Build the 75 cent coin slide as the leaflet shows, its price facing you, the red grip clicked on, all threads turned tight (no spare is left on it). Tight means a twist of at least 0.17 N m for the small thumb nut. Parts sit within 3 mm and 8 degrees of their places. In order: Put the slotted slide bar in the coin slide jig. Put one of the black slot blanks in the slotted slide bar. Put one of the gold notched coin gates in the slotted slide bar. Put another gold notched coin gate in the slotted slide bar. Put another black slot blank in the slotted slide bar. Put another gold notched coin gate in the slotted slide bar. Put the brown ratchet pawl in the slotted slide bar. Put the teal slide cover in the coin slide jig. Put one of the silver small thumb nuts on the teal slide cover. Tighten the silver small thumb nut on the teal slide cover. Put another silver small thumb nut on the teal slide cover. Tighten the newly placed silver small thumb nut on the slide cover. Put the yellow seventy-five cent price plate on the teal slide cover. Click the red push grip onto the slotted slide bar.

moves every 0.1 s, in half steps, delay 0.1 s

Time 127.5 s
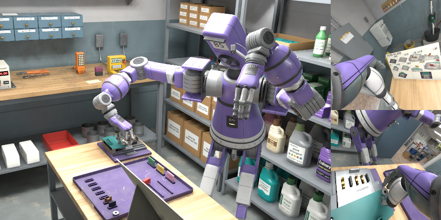C520 R461692646500600499597500477031t515524624i524569625m506570626r490541566e474617704 L564597515500600500539500592096t515512623i521394624m504394625r487393622e627601547

R500502500503388501500t500504500i500495500
R500502500503400501500t500506500i500494500m500494500
R498502501501422502500t500506500i500494500m500494500
R500502500501450502500t500502500i500494500m500494500
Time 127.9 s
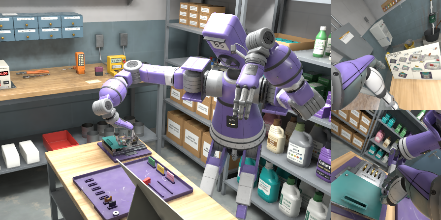C520 R461692646501600500583499556020t515528625i524563626m506563626r490541566e467618691 L564597515500600500539500592096t515512623i521394624m504394625r487393622e627601547

Rt500499500i500494500m500494500
R500502500501510502500i500499499m500494499
R497502499501538502500t500505499i499497499m500498499
R497502499500566500500t501513497i499495498m500497498r500500499
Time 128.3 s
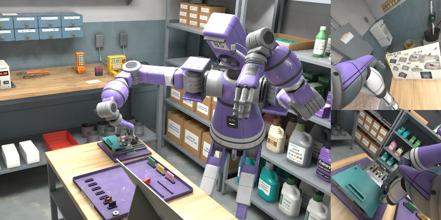C520 R461692646500600500578500563017t515527625i524560626m506558626r490541566e467618691 L565597515500600500539500592096t515512623i521394624m504394625r487393622e627601547

R498500501500592500500t502518495i498491497m500494496r500500497e518498540 Le499500498
R498500501500608500500t503518495i498491497m500492496
R499500503500612500500t503517495r500500497
R499500503500612500500t504516495r500500497e542492571
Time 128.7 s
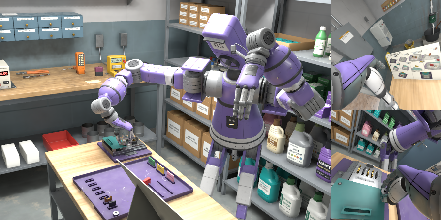C520 R461692646500600500600500502014t514530624i524559625m507558625r490541563e472617700 L564597515500600500539500592096t515512623i521394624m504394625r487393622e627601547

R500500504500612500500
R500500504498612501500r500500497
R501500506500612500500
R503500505500614500500r500501497
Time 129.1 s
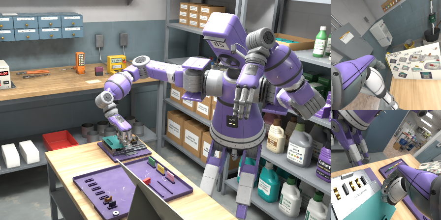C520 R461692646500600500572501430014t514530624i524560626m507559625r490541559e483614715 L564597515500600500539500592096t515512623i521394624m504394625r487393622e627601547

R503502505499612498500e567468559
R503500505497596499500
R503500505500576500500t505516496m499491496r500501499
R505500504500564500500
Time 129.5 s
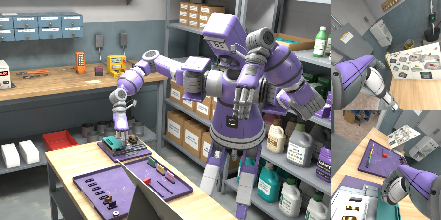C520 R461692646500600500507500400014t513531624i524560626m507559626r490542557e493606722 L564597515500600500539500592096t515512623i521394624m504394625r487393622e627601547

R503502505500558500500
R499502507501548502500e482414460
R500500504501532502500t505514495i498489496m499490495r500501499
R508500502499518498500e488458470
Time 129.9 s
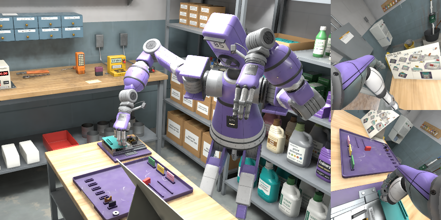C520 R460692646499600501473500404014t515532624i524562626m506559626r490542556e491594718 L565597515500600500539500592096t515512623i521394624m504394625r487393622e627601547

R510500501498514497500t502513496i498487496e521526530
R507500501499516498500e540572565
R507500501500518500500
R505500502500518500500
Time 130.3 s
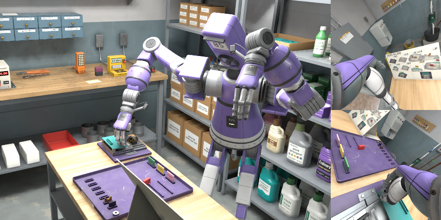C520 R460692646500600500459500409013t515531624i525561626m505559625r490543555e494599722 L564597516500600500539500592096t515512623i521394624m504394625r487393622e627601547

R505500502502518499500e516526521
R505500502502518499500
R505500502500518500500
R505500502500516500500e514524513
